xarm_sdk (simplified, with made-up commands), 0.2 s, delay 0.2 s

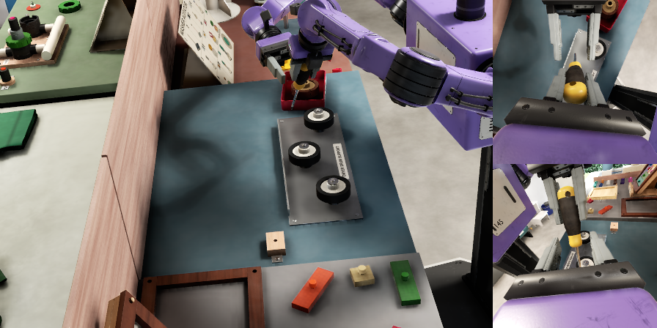R 414 -173 238, -17 95 -27, 98 17 0, 56. L 404 -122 264, 8 -49 -87, -100 -1 -9, 35. Base. Camera 819 1413 1123, -13 -81 -57, -97 23 -10
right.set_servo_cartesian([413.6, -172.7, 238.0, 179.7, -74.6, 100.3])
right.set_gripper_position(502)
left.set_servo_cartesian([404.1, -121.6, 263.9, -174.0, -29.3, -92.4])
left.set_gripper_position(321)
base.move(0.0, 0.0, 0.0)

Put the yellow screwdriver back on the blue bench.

right.set_servo_cartesian([408.2, -146.6, 231.5, 179.7, -74.4, 100.2])
left.set_servo_cartesian([404.0, -121.4, 264.3, -174.0, -29.3, -92.4])
left.set_gripper_position(225)
base.move(0.1, 0.0, 0.0)
